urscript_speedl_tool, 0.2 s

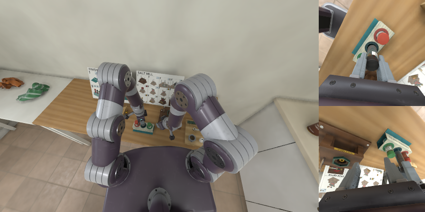R 19 686 328, -25 87 43, -87 0 -50, 60. L -130 722 364, 0 100 0, -27 0 96, 29. Base. Camera 855, 0 82 57, 100 0 0

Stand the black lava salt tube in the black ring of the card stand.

speedl(in_tool([0.000, 0.000, 0.000, 0.00, 0.00, 0.00]), a=5) # right
rq_move(92) # right
speedl(in_tool([0.003, -0.007, 0.008, 0.00, 0.00, 0.00]), a=5) # left
rq_move(214) # left
set_base([0.000, 0.000, 0.00])
